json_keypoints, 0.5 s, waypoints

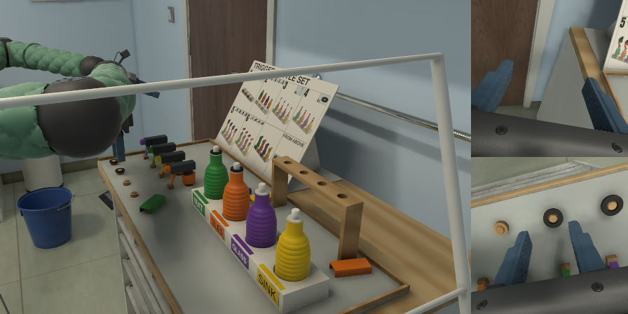R 566 134 68, 0 -1 -100, -34 94 -1, 42. L 649 504 151, 91 11 -41, 12 -99 0, 78. Base. Camera 752 -969 498, 11 92 -38, 99 -12 0
{"right": {"points": [565.3, 135.0, 188.2, 576.5, 105.0, 68.4, 555.3, 163.5, 68.0]}, "left": {"points": [540.3, 490.8, 199.8, 655.1, 455.2, 151.1, 643.3, 552.5, 151.0]}, "base": [0.0, 0.0, 0.000]}

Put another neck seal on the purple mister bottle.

{"right": {"points": [562.9, 137.9, 145.9, 574.4, 109.3, 25.8, 552.7, 167.5, 25.9]}, "left": {"points": [540.9, 490.2, 200.1, 655.5, 454.5, 151.3, 643.8, 551.8, 151.2]}, "base": [0.0, 0.1, 0.000]}
